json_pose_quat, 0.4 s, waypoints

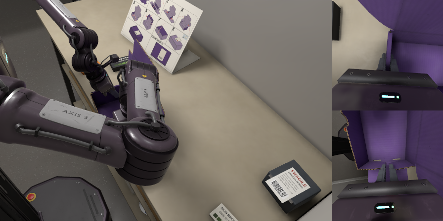R 396 -108 919, 2 10 -99, 100 -3 2, 10. L 423 119 881, 44 -2 -90, -5 -100 0, 9. Base. Camera 197 -618 1665, 35 55 -76, 87 -48 6
{"right": {"position": [0.396, -0.108, 0.919], "rotation": [0.030, -0.716, -0.696, -0.043], "gripper": 0.010}, "left": {"position": [0.423, 0.119, 0.881], "rotation": [0.004, 0.974, -0.027, 0.225], "gripper": 0.009}, "base": [0.000, 0.000, 0.000]}

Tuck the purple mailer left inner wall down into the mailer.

{"right": {"position": [0.395, -0.108, 0.909], "rotation": [0.034, -0.715, -0.697, -0.040], "gripper": 0.013}, "left": {"position": [0.422, 0.118, 0.867], "gripper": 0.008}}
